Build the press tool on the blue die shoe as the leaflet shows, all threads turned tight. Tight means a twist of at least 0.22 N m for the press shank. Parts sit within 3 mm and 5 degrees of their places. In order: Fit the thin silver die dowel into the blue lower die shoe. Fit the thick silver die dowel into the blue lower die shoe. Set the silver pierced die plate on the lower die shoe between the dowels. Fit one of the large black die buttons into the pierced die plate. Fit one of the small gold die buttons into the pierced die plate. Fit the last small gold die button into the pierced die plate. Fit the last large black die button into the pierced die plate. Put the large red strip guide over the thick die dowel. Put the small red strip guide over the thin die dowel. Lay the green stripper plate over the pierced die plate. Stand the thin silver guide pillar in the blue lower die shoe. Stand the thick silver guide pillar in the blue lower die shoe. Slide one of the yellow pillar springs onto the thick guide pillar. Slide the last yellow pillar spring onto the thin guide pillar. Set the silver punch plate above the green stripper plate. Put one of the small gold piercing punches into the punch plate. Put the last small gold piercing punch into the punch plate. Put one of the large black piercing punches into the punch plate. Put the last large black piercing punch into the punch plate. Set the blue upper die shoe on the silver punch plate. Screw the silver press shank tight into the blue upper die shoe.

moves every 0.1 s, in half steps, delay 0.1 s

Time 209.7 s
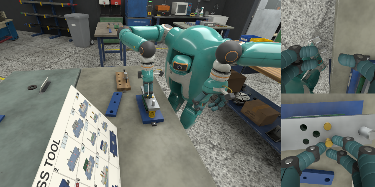C535 R509611403504600493519493402005t500487646i512515648m488504644e476554475 L567598360500600500402500483030t500524630i512477631m488477631e642538353

Rt500494500i500504499m500511502
Rm500509502
Ri500500499m500506502
Ri500499500
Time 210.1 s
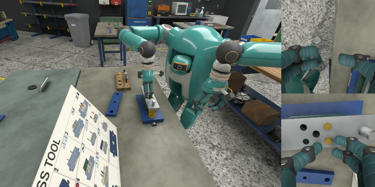C535 R509611403504600493519493402019t500481645i512519647m488515646e476554475 L567598360500600500402500483030t500524630i512477631m488477631e642538353

hold
Rm500501500
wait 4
R498484503500502500500t500498500i500502500m500502500
R494470510502504501500
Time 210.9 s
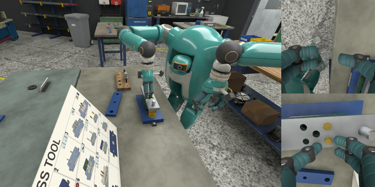C535 R509611403504600493519493402020t500481646i512518647m488518647e475553475 L567598360500600500402500483030t500524630i512477631m488477631e642538353

R486472531502508501500t500499500
R477484552503514499500
R465494572503522499500
R459500587502526501500
